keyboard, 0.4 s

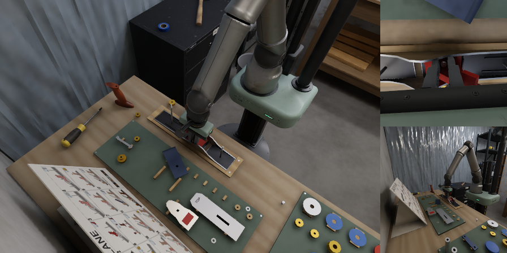R 34 782 490, -4 100 2, -82 -4 57, 14. Base. Camera 1639, 2 82 57, 100 -3 0

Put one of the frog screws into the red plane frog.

> d1 r32 s1
